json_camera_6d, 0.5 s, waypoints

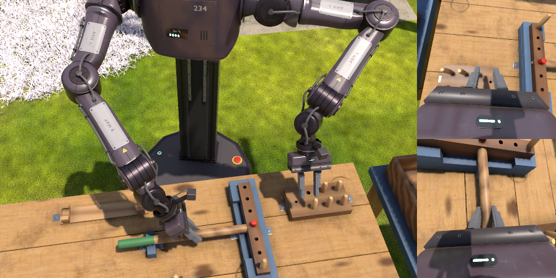R -35 268 1307, 56 60 57, 14 61 -78, 23. L 286 153 1319, 7 96 28, -99 10 -9, 31. Camera 1250, 1 -60 -80
{"right": {"position": [-0.035, 0.268, 1.307], "rotation": [0.819, -0.515, -0.253, 0.144, 0.611, -0.778], "gripper": 0.023}, "left": {"position": [0.286, 0.153, 1.319], "rotation": [0.117, 0.272, -0.955, -0.991, 0.098, -0.094], "gripper": 0.031}}

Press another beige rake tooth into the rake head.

{"right": {"position": [-0.033, 0.268, 1.307], "rotation": [0.816, -0.519, -0.254, 0.146, 0.611, -0.778], "gripper": 0.000}, "left": {"position": [0.308, 0.140, 1.341], "rotation": [0.118, 0.274, -0.955, -0.991, 0.099, -0.094], "gripper": 0.031}}
